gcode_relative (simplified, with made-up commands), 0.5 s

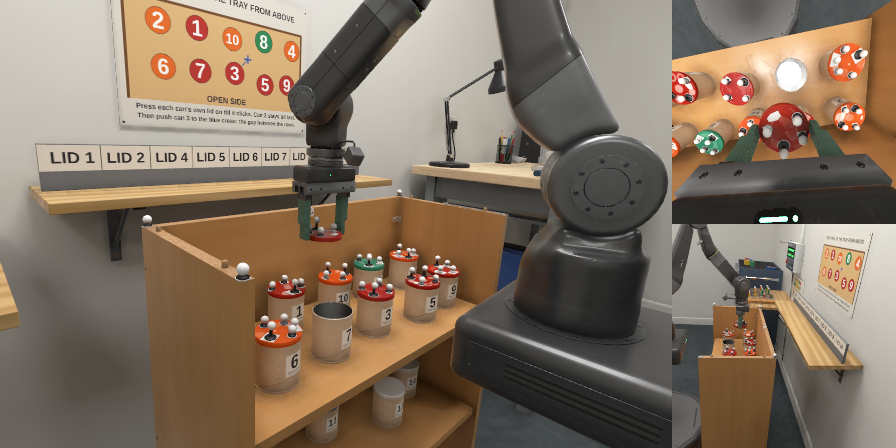R 463 82 214, 0 0 -100, 14 99 0, 71. Base. Camera -37 589 390, 66 -72 -22, -73 -68 4

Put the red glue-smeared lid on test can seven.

G91 G1 X-50.1 Y27.2 Z-62.3 A0.0 B0.0 C0.0 S66.4
